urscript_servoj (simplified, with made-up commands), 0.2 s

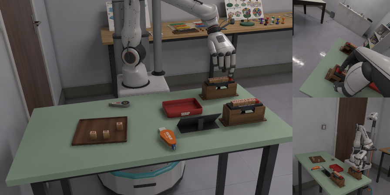R joints -64 -3 117 -54 56 70, 364 436 111, -2 13 -99, 100 6 -1, 24, tips 21 34 176, 21 98 178, 9 62 105, -14 57 94, -30 56 84. Torso joints 352. Camera 1561 -76 610, -89 8 -45, 11 99 -5
servoj([-1.1233, -0.0527, 2.0361, -0.9358, 0.9763, 1.2286])
rq_move(209)
set_thumb([0.021, 0.034, 0.176])
set_index([0.021, 0.098, 0.178])
set_middle([0.009, 0.062, 0.105])
set_ring([-0.014, 0.057, 0.094])
set_little([-0.030, 0.056, 0.084])
set_torso([0.352])

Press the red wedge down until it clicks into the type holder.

servoj([-1.1161, -0.0464, 2.0155, -0.9050, 0.9969, 1.1863])
set_thumb([0.022, 0.034, 0.176])
set_index([0.021, 0.100, 0.179])
set_ring([-0.014, 0.057, 0.093])
